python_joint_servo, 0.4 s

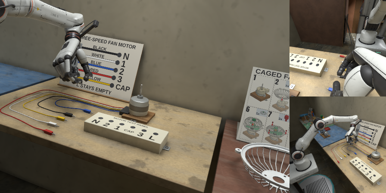R joints 0 46 57 -91 151 127, 626 -161 119, 3 -55 -84, -100 0 -4, 7, tips 24 46 155, 25 87 157, 9 62 105, -14 57 94, -30 56 85. Torso joints 376. Base. Camera -211 -757 444, 88 35 -33, 40 -91 13
arm.servo_j([0.004, 0.798, 0.997, -1.589, 2.627, 2.208])
arm.gripper.move(0.007)
arm.move_thumb(0.024, 0.046, 0.155)
arm.move_index(0.025, 0.087, 0.157)
arm.move_middle(0.009, 0.062, 0.105)
arm.move_ring(-0.014, 0.057, 0.094)
arm.move_little(-0.030, 0.056, 0.085)
torso.move(0.376)
base.move(0.000, 0.000, 0.000)

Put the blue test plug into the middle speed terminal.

arm.servo_j([0.005, 0.796, 0.988, -1.611, 2.650, 2.183])
arm.gripper.move(0.008)
arm.move_thumb(0.024, 0.045, 0.154)
arm.move_index(0.025, 0.088, 0.157)
torso.move(0.334)
